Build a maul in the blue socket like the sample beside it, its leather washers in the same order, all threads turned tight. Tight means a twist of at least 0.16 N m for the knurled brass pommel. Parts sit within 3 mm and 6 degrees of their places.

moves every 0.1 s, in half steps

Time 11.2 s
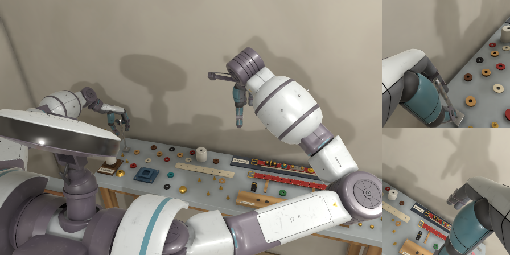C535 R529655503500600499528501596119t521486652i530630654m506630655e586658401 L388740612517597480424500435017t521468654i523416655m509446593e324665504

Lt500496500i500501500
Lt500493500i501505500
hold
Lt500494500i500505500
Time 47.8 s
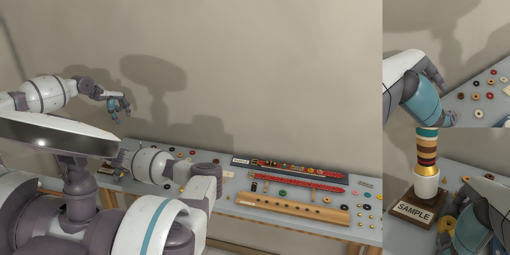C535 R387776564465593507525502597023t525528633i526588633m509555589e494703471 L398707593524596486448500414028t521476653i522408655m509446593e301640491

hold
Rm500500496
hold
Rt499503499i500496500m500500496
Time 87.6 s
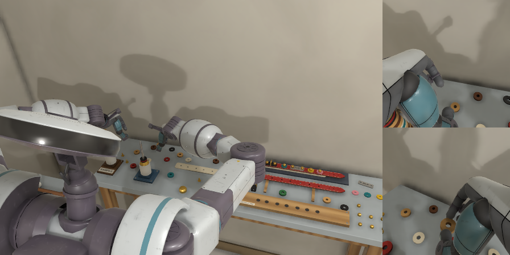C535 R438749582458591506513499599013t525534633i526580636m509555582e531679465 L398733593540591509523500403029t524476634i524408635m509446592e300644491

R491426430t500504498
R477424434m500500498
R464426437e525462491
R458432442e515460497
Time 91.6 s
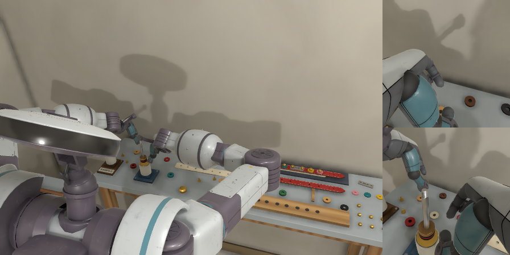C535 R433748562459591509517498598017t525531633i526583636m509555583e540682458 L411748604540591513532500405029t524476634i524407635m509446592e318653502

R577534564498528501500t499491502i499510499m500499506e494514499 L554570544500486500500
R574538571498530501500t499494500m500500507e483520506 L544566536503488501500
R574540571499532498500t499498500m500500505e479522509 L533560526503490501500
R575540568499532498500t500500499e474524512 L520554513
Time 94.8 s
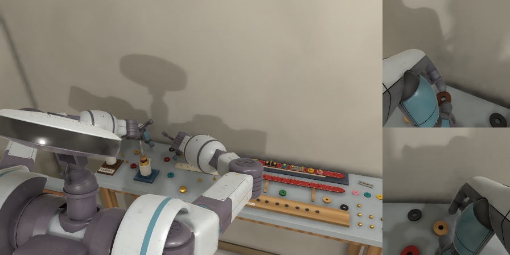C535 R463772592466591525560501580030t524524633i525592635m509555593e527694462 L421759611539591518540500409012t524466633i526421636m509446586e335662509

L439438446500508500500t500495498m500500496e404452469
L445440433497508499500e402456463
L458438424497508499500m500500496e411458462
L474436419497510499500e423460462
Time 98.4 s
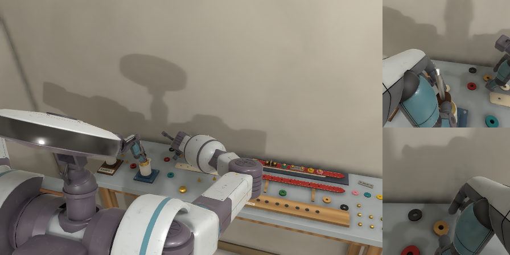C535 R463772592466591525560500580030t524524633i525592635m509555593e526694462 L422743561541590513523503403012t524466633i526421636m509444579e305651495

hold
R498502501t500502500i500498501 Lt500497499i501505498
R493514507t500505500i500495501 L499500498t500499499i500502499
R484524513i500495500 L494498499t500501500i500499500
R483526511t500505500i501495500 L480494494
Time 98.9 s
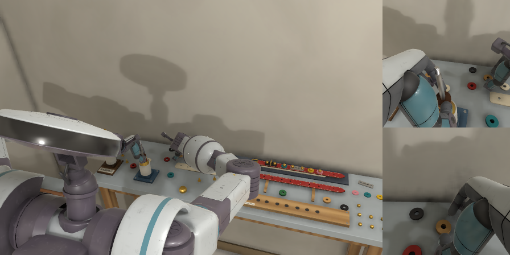C535 R461774593466591525560501580024t524527633i525588636m509555593e524696463 L422743561541590513523503403013t524466633i526420636m509444579e304652494

R491520508i501495500 L462488489t500502500i500499500
R497510502t500503500i501495500 L443482470i500499500e443488460
Ri500495500 L434478452498502501500t500504500i499495500m500501505e434486450
Rt499503500i500495500 L435476432497502499500t500507501i499492500m500500507e424494437
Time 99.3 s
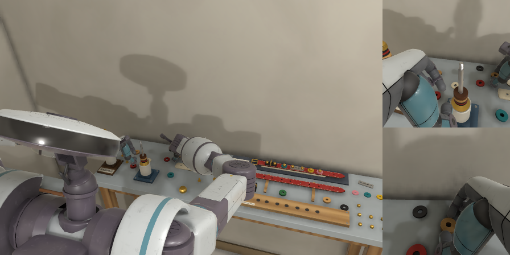C535 R460776594466591525560501580017t525531633i526582635m509555593e521697464 L411739555541590513523503403017t524468633i526418636m509445580e294650486

Rt499503500i500495500 L439476420497502499500t500509502i499490499m500500507e425498432
Rt499499500i500499500 L444476417496502500500t499506500m500500508e426498429
Rt500501499i500498499m500500498 L447478422496502500500t500502499m500500506e433500429
Rt500504499i501496498m500499496 L460482438496502500500m500501505
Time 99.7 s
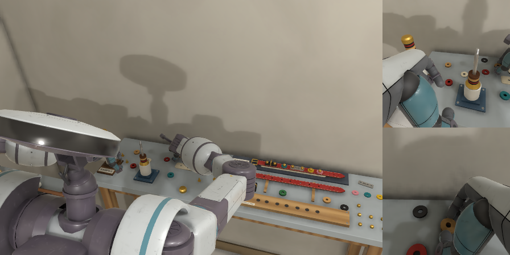C535 R460777594466591525560501580015t525532633i526580635m509555592e521697464 L399735537541590511522502402029t524477634i525408635m509445590e279650471

R502502499t500504499 L471486455
R501482502t500505499i501495498m500500496 L485494476
R500458500500498500500t500503499m500500496e517472504 Lm500500501
R491432489500494500500t499501499i500497499m500500496e529458500
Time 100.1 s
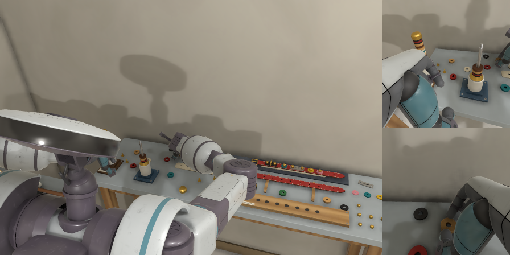C535 R460773594466591525560500580013t525534633i526580635m509554587e523695464 L395733531541591510521500402029t524476633i525408635m509446592e274651465

R479420475500492500500m500500496e536458496
R462418460500488500500t500501499e538462492
R450424449500484500500t500502499m500501498e537466491
R444428443500484500500i501496499m500501498e532466491
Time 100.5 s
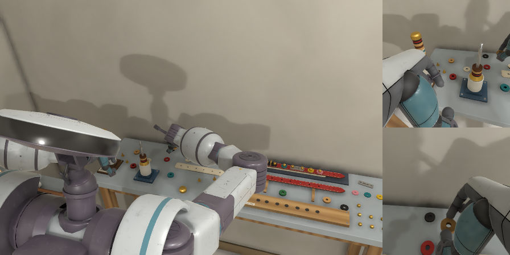C535 R453756587464590523553500585013t525533633i526580635m509554583e531687462 L395733531541591509521500402029t524476633i525408635m509446593e274650465

R445430440497484499500t500503499m500501497e529466493 L500500500
R445430440497484499500t500503499i501495498m500501497e526466495
R445430440498482501500t500504499i501494498e521466496
R443428441498482501500t500504498m500500498e518464498
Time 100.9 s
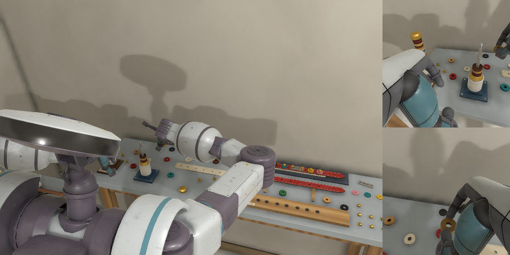C535 R442741574462591519543499590014t525534633i526580635m509556580e536680461 L395733531541591509521500402029t524476633i525408635m509446593e274651465

R443426441498484501500t500505498i501493498e513462499
R446434442498484501500e510466501
R449434447498484501500e508466502
R460452457497488499500e504474502
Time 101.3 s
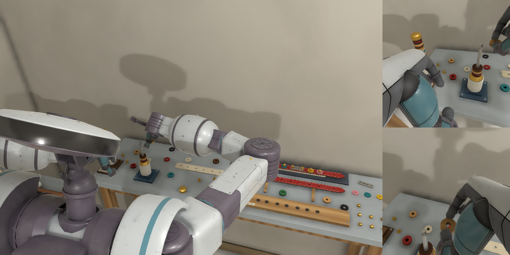C535 R431727561460591514533500594013t525534633i526580636m509556579e539673461 L395733531541591509521500402029t524476633i525408635m509446593e274650465

R469462470498490501500e502480503
R483478485
Rt500503499i500495498
R501498502500500500500t500502499i500496498m500500502
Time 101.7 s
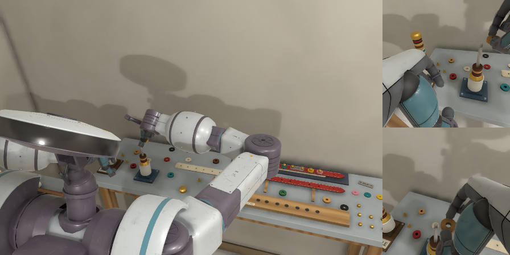C535 R427722557459591512529500596013t525534633i526580636m509556579e539670461 L395733531541591509521500402029t524476633i525408635m509446593e274651465

Rm500500503
R498500501m500499504
R486500504503500501500
R475502509
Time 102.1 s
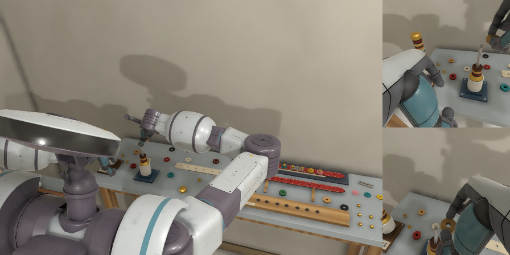C535 R426721558459590513529499596013t525534634i526580636m509555582e539671462 L395733531541591509521500402029t524476633i525408635m509446593e274651465

R472506511503500501500
R476506511504500502500
R484508505
R494510502
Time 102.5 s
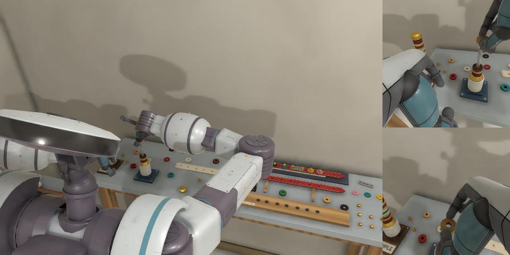C535 R421723560458590514529498596013t525534634i526580636m509555583e535673464 L395733531541591509521500402029t524476633i525408635m509446593e274651465

R498514501502500499500
R500520500
R500528500m500500501e499508498
R500534500
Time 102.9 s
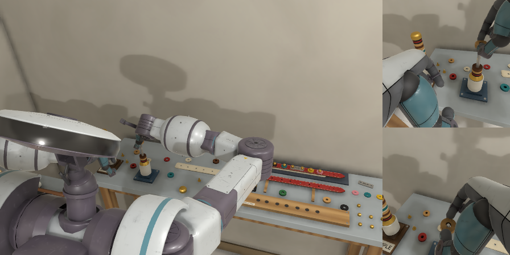C535 R421727559459590515529497596013t525534633i526580635m509555583e534675464 L395733531541591509521500402029t524476633i525408635m509446593e274651465

R501540502
R500552500
R500558500e495530496
R500558500e495528496
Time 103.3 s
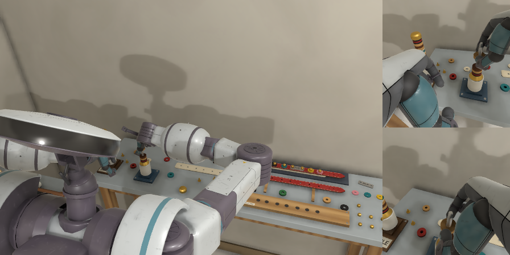C535 R421737560459590515529497596013t525534633i526580635m509555584e533680463 L395733531541591509521500402029t524476633i525408635m509446593e274650465

R500548500e495524496
R501532502
R501514502
hold
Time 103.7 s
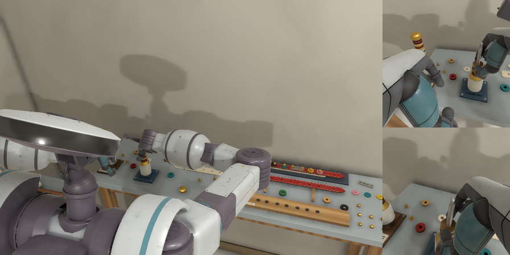C535 R421744560459590515529497596013t525534633i526580635m509555584e533684462 L395733531541591509521500402029t524476633i525408635m509446593e274650465

hold
Rm500500499
Rt500502499
Rt500501500i500499500
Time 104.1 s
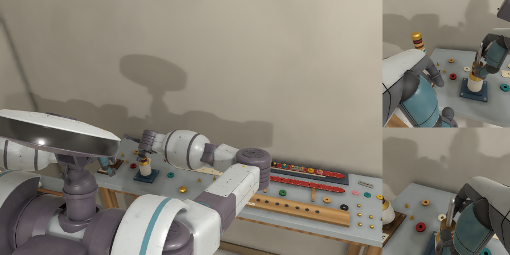C535 R421744559459590515529497596013t525534633i526580635m509555583e533684462 L395733531541591509521500402029t524476633i525408635m509446593e274650465

R503498501t500499500i500501500m500500501
R504480500m500500501
R506458498t500499500i500501500
R511428498t500499500e516456502
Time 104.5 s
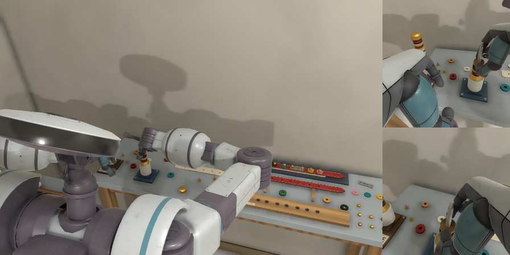C535 R421740559459590515529497596015t525533634i526581636m509555584e534682462 L395733531541591509521500402029t524476633i525408635m509446593e274650465

R517412496t500496500i500503499e520444501
R522416500500496500500t499493500i499507500m500500504e524446496
R531444508497490499500t499491501i499510499m500500506
R547488525497478499500t499495500i499508500m500500507
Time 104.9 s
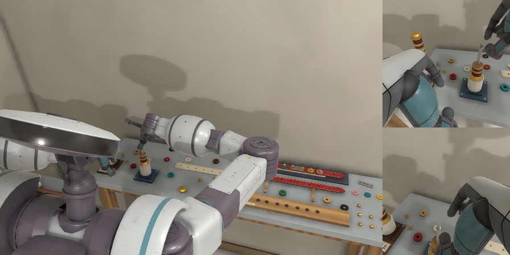C535 R426724560459590514526497597025t525526634i525588635m509554587e539672461 L395733531541591509521500402029t524476633i525408635m509446593e274650465

R554528539498466501500m500500505
R549560550498462501500
R530570554500462500500e488512508
R512578556500464500500m500500501e465518520
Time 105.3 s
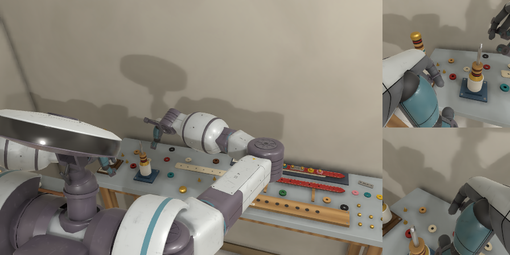C535 R435734569457590501500499600029t524524634i525592635m509554592e541673460 L396733531541591509521500402029t524476633i525408635m509446593e274651465

R502580558500466500500e449532528
R497580559500466500500
R494582556500466500500
R480574553502466499500
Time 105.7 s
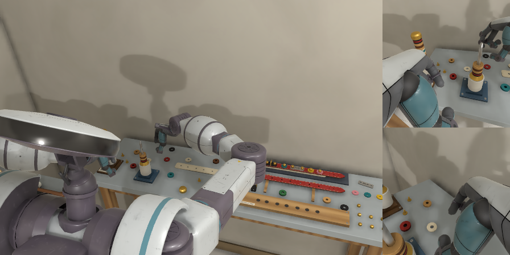C535 R435750580458590489475500597029t524524634i525592635m509554593e527682466 L395733531541591509521500402029t524476633i525408635m509446593e274650465

R460570549501464497500
R449568540501466497500
R447566529501470497500
R459560514502478496500
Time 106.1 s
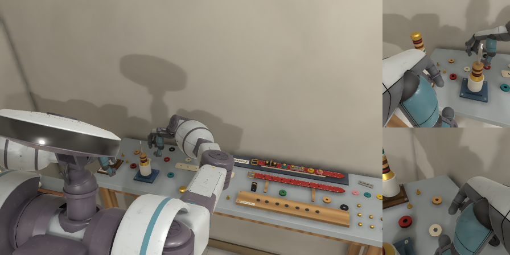C535 R426764588462590478451501587029t524524634i525592635m509554593e499693473 L395733531541591509521500402029t524476633i525408635m509446593e274650465

R474552505503486498500
R491534501502492499500
R497514499
hold
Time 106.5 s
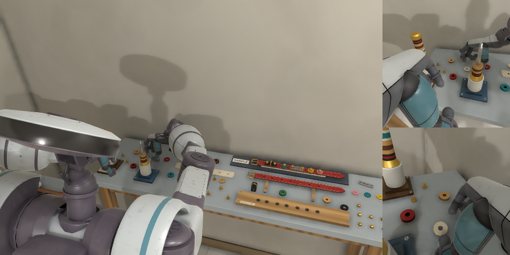C535 R422771588464590476445500583029t524524634i525592635m509554593e486696475 L396733531541591509521500402029t524476633i525408635m509446593e274650465

hold
R488514493
R481526489t500504500i500496500
R482530488t500505500
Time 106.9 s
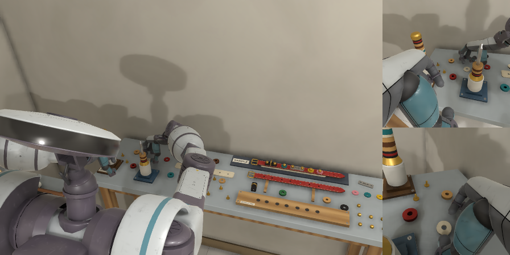C535 R420774587464590477445500584028t524524634i525592635m509554593e486697474 L395733531541591509521500402029t524476633i525408635m509446593e274650465

R491522494i501495500
Rt500504500i501495500
R499506498i501495500
Ri500495500
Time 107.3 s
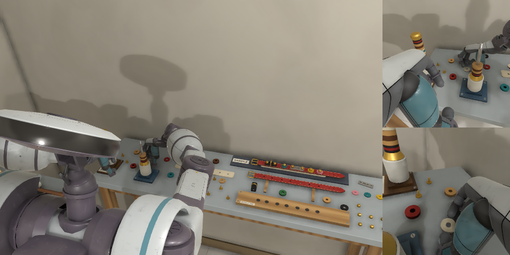C535 R419776586465591477445500584020t525529633i526585635m509554593e485699474 L395733531541591509521500402029t524476633i525408635m509446593e274650465

R498506501t499503500i500495500
Rt499503500i500495500
Rt499504500i500495500
Rt499504500i500495500
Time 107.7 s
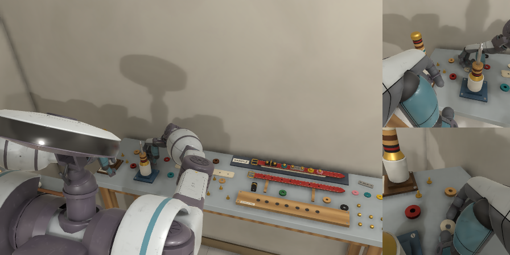C535 R419776586465591476445500584015t525532633i526579635m509554593e485699474 L395733531541591509521500402029t524476633i525408635m509446593e274650465

R498502501t499501500i500499500
R500484500t499502500i500498499m500500499e522490500
R499460498t500504499i501496498m500500496
R503428493t501505498i501495497
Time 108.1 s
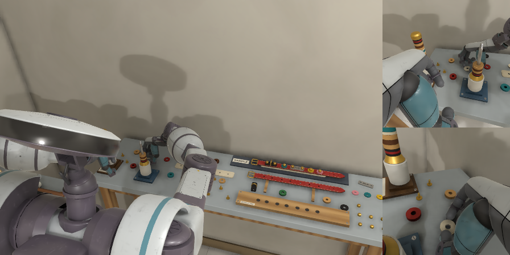C535 R419773586465591477445500584013t524533634i526579636m509554591e489697474 L395733531541591509521500402029t524476633i525408635m509446593e274651465

R504412483t501503498m500500496
R509402473t500504497m500500496e588456493
R511400465t500504498m500500496e589450490
R510400460m500500496e584450486
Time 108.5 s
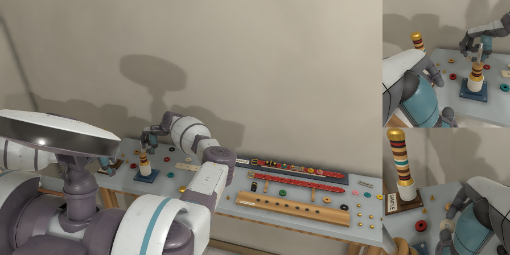C535 R420753581465591477445500584013t525534634i526579636m509554586e507688473 L395733531541591509521500402029t524476633i525408635m509446593e274650465

R510400460t499503498m500500496e574450486
R512402459e565450487
R512402459m500500496e560450485
R512412456e556454483
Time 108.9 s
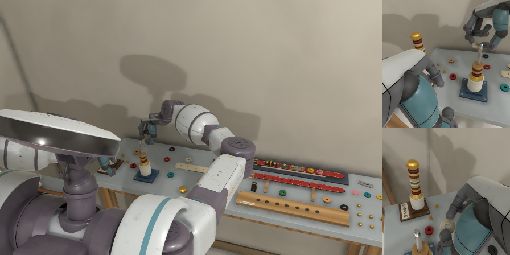C535 R423732573465591478446500584013t525534634i526579636m509555581e522677470 L395733531541591509521500402029t524476633i525408635m509446593e274651465

R513428454e552462481
R512454456m500501498e544474479
R511478462
R506496477
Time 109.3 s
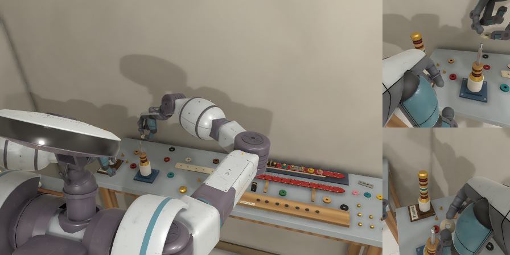C535 R426722563465591478446500584013t525534634i526579636m509555578e532671466 L395733531541591509521500402029t524476633i525408635m509446593e274650465

R502500492i501494498
Rt500501499i501496499m500500501
Rt499500499m500500502
R499500498m500500504
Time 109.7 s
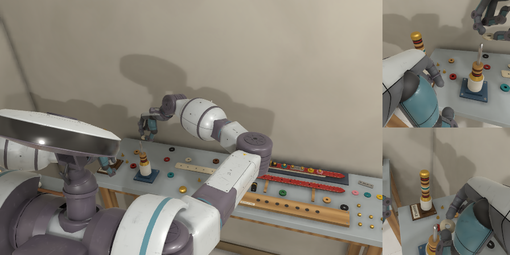C535 R426722562465591477445500584013t525533634i526579636m509555579e533671465 L395733531541591509521500402029t524476633i525408635m509446593e274650465

R488500493m500499504
R477502486501500502500t500501499i500498499
R473504484
R477508486501500502500
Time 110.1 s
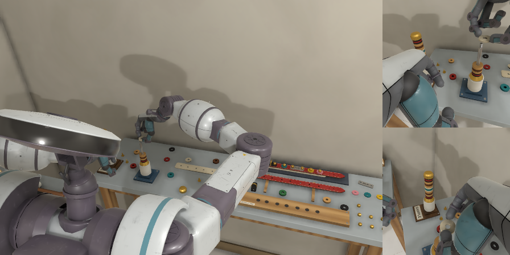C535 R422722560464590477445499584013t524533633i526579636m509555583e533672465 L395733531541591509521500402029t524476633i525408635m509446593e274650465

R486508493
R492510495
R497512499
R500518500
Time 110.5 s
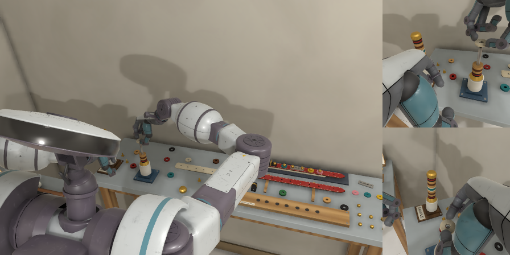C535 R420724559464590477445499584013t524533633i526579636m509554583e532673465 L395733531541591509521500402029t524476633i525408635m509446593e274650465

R501526502
R501532502
R500540500e499514498
R500546500
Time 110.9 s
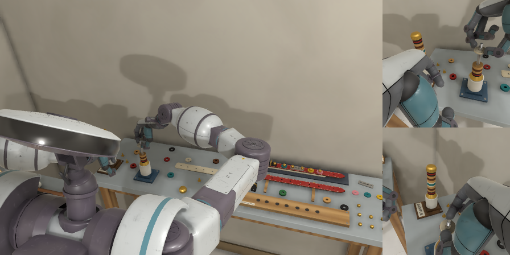C535 R420731559464590477445499584013t524533633i526579636m509555583e532676465 L395733531541591509521500402029t524476633i525408635m509446593e274650465

R500548500
R500548500
R500540500
R500528500
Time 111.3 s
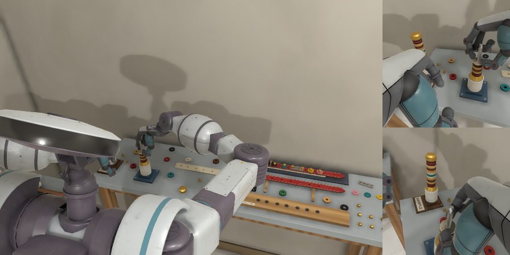C535 R420740559464590477445499584013t524533633i526579636m509555583e530682464 L395733531541591509521500402029t524476633i525408635m509446593e274651465

R500512500
R500504500
hold
hold
Ri500499500
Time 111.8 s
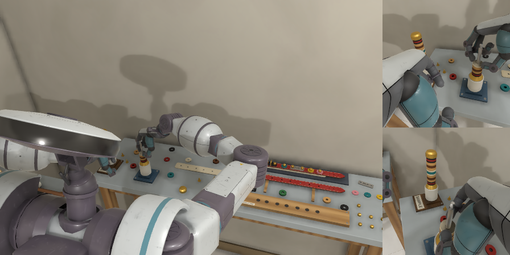C535 R420742559464590477445499584013t525533633i526579636m509555583e530683464 L395733531541591509521500402029t524476633i525408635m509446593e274651465

R504500502t500500501i500499500
R519496511t500499500i500501500
R537494521500502500500
R558506520500510500500t500498500i500504500m500500502e525494484
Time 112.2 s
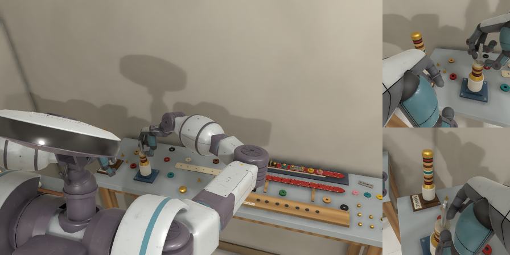C535 R424741561464590478446499584014t525532633i526579636m509554583e531683464 L395733531541591509521500402029t524476633i525408635m509446593e274651465

R572524508500520500500t500495500i499508500m500500505e544496472
R578544492500530500500t499492500i498510499m500500507e558500460
R578562481500536500500t499492503i498509500m500500506e562506453
R575568476500538500500t499496502i499506500m500500504e558508450
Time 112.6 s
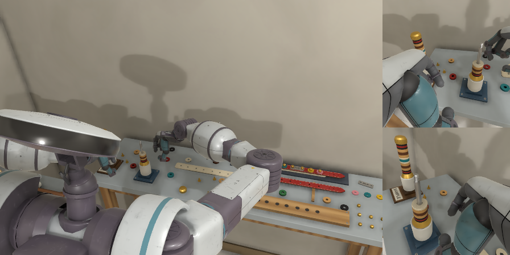C535 R440750561460590485463499593027t524524634i525590635m509554590e542683456 L395733531541591509521500402029t524476633i525408635m509446593e274650465

R573570477500538500500t500499499m500500503e551514453
R561570480499534498500
R544570483499530498500
R522562490500522500500
